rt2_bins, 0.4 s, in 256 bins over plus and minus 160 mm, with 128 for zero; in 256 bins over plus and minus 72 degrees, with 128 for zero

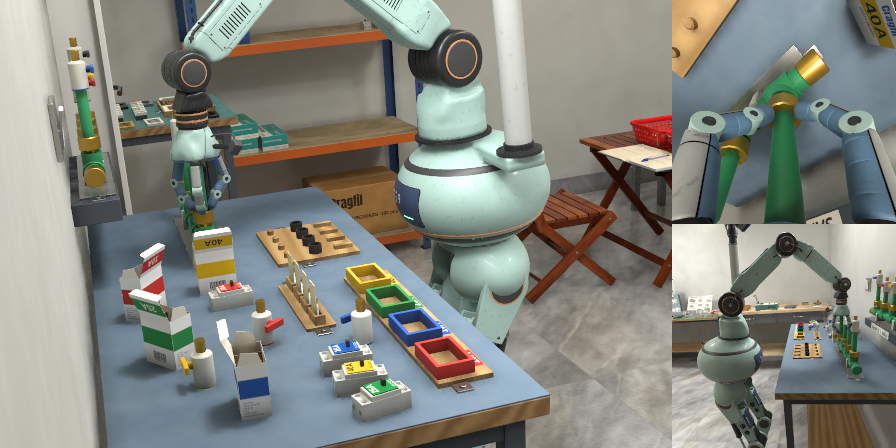R 549 132 116, 1 0 -100, 95 30 1, 25, tips 0 -19 144, 19 9 145, -18 12 145. Base. Camera 714 1767 574, -24 -92 -30, -96 27 -8

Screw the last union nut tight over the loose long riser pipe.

0 128 128 128 129 128 45 237 128 128 128 128 128 128 128 128 128 128 128 128
